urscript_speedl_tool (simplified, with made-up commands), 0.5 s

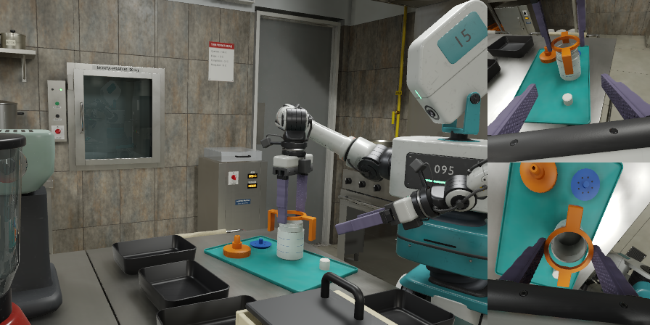R 137 288 1151, 0 100 0, 62 0 78, 79. L 276 276 1040, -71 43 56, 62 0 78, 112. Base. Camera 407, 0 13 99, 100 -3 0

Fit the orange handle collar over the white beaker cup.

right: speedl(in_tool([0.001, 0.002, 0.049, 0.00, 0.00, 0.00]), a=5)
right: rq_move(108)
left: speedl(in_tool([0.000, 0.000, 0.000, 0.00, 0.00, 0.00]), a=5)
left: rq_move(32)
set_base([0.000, 0.000, 0.000])
